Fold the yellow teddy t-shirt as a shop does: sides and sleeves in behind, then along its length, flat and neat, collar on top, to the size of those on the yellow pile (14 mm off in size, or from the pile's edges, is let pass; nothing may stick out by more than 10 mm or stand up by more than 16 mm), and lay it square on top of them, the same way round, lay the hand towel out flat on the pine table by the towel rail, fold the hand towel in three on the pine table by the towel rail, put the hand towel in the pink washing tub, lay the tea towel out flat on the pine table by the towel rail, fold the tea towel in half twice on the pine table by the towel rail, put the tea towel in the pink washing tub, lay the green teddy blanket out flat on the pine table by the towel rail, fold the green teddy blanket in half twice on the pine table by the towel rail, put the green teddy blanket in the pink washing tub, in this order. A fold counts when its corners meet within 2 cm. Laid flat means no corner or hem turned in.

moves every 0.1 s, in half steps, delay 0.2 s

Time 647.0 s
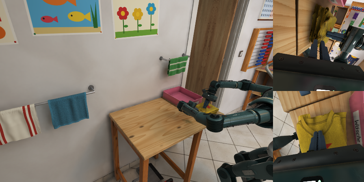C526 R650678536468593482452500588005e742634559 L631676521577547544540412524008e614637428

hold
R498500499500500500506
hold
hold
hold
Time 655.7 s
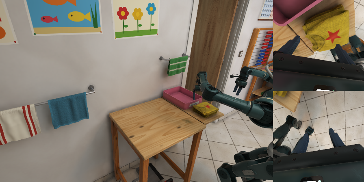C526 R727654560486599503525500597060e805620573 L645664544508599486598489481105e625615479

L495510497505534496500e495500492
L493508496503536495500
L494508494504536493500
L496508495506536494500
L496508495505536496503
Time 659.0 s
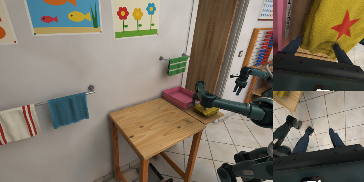C526 R727654560486599503525500597060e805620573 L643683540508599489564486424095e621625473

hold
L501500498
L501500498
hold
hold
L500492500498500499507
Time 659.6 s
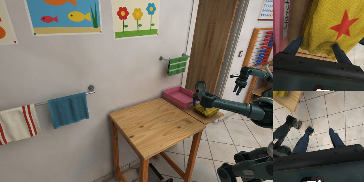C526 R727654560486599503525500597060e805620573 L643683539508599490564487424091e621625473

L499482502
L498464503
L497450501
L497444501
L496448500501498498493
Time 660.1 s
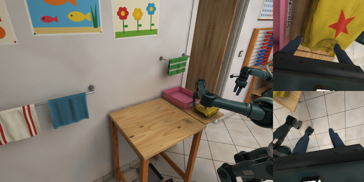C526 R727654560486599503525500597060e805620573 L643677540509599489563486424098e621624473

L492466498501488494500
L490488494501476487490
L486500492501470482500
L486500492501468482493e487506471
L487500494503468483500e488500469
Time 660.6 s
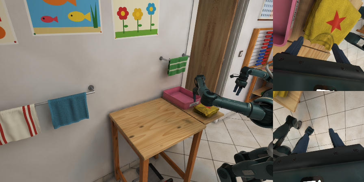C526 R727654560486599503525500597060e805620573 L641668539517598491571482432085e620621471

L487500494503468483493e487506467
L485498493501468482500
L485498493500470484493
L488500493502470485500
L487498494503468483493
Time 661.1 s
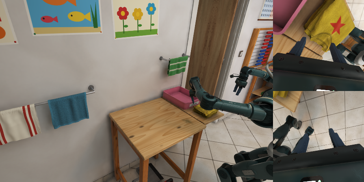C526 R727654560486599503525500597060e805620573 L638668537533594501584471455067e617623463

L485498493501468482500
L485500493501470482493
L484498495503470483500
L485500493501470482494
L489506496499474478500
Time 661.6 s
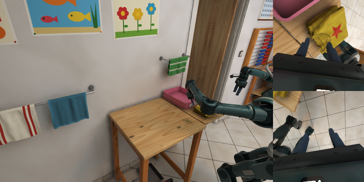C526 R727654560486599503525500597060e805620573 L634668535545588514588458480050e615626454

L492512498499478474495
L493514500500480469500
L491516499498480468495
L492516498498480468500
L492514498500480469494
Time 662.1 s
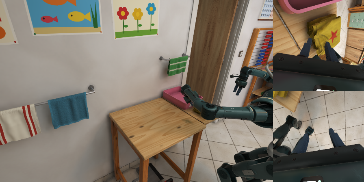C526 R727654560486599503525500597060e805620573 L631670535560576526578438499035e614631448

L491514499499480471500
L491514499497480470495e500514488
L491514499498480468500
L491514499500480469495
L491514499500480469500
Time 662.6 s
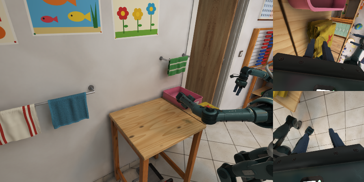C526 R727654560486599503525500597060e805620573 L629674534573557537557419514023e614636444

L490514501499482471500
L493508500499488483500
L497502501499496495500
hold
L500500500
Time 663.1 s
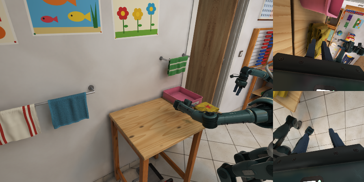C526 R727654560486599503525500597060e805620573 L627677534578541548535409521018e614641441

L504502500500500500497
L524506503
L540510508
L537510508
L527508509
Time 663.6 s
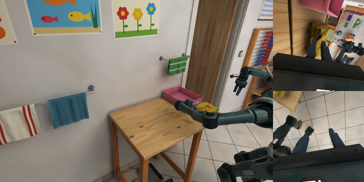C526 R727654560486599503525500597060e805620573 L630678535578541547535409521015e614642441

L520508510
L517506510500500500485
L510502506
hold
L500498500
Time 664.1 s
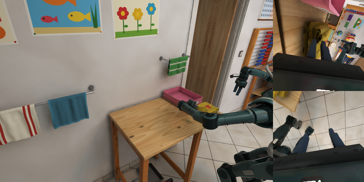C526 R727654560486599503525500597060e805620573 L637680537578541547535409521009e615643441

hold
hold
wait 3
L499490502505500491500
L501478503510500483500e506528501
L501476503512500479500e508534502
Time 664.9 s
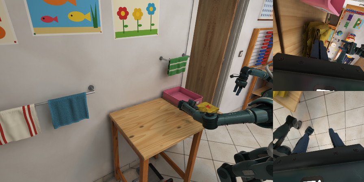C526 R727654560486599503525500597060e805620573 L637679537578541547535409521002e615643441

L501478503511500481500e508530502
L499486506507502488500e506524513
L495496509503504495500e506516518
L494502510501506498500e506512525
L494504510500506500500e506512525
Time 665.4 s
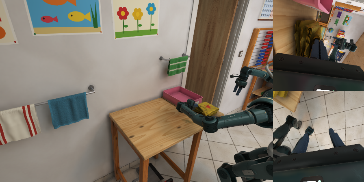C526 R727654560486599503525500597060e805620573 L637674538583525550521403513002e616650442

L496510507498504503500e505508515
L496516502496500507500e503508507
L497520498495500509500e503506499
L497520498496500507500e503506499
L498512499497500505500e501502498
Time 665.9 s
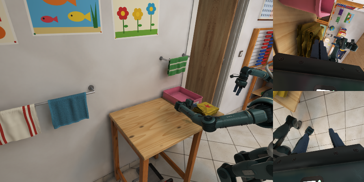C526 R727654560486599503525500597060e805620573 L635676540584527546523404513002e618653446

Le500502500
hold
hold
L500504500
L502506501500500500510
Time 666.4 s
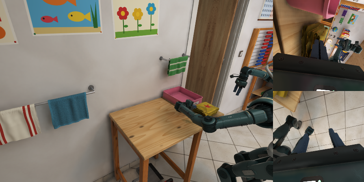C526 R727654560486599503525500597060e805620573 L635679540583531546527405515002e618654446

L502506501500500500508
L500504500
hold
hold
L502502501
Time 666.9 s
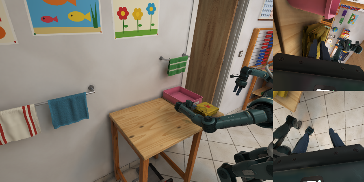C526 R727654560486599503525500597060e805620573 L635680540583531546527405515010e618654447

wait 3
L490500494
L481498489
L476494486
L478492487499500502510
L486486489493500512500
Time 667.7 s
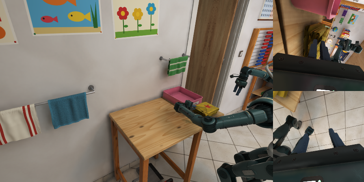C526 R727654560486599503525500597060e805620573 L633680539583531546527405515010e618654446

L499476490486502524518
L507470492482504529500
L507470492482504529511
L505472491482504529500
L503470490481502531511
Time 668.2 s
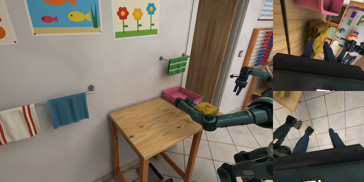C526 R727654560486599503525500597060e805620573 L631675536578547541540411523030e616648444

L506470490481504531500
L508470491481504528510e494458513
L518478497479504527500e498462520
L529486501479502527510e500474531
L537490504478502524500e503478534
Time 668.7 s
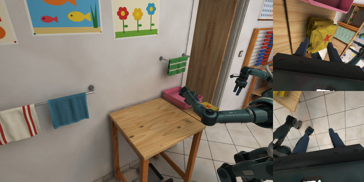C526 R727654560487599503525500597060e805620573 L632667533563572529563431535058e614638445

L537490504478502524510
L537490504478504524500
L537488504478504524509
L536488506480504525500
L537488504480502525510
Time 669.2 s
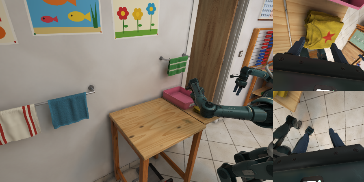C526 R727654560487599503525500597060e805620573 L641664534544589511578456545077e615631455

L536488503478502524500
L536488503477502526510
L535486505477504526500e529460560
L533486504479504523500e530452551
L521492501487502513500e519470530
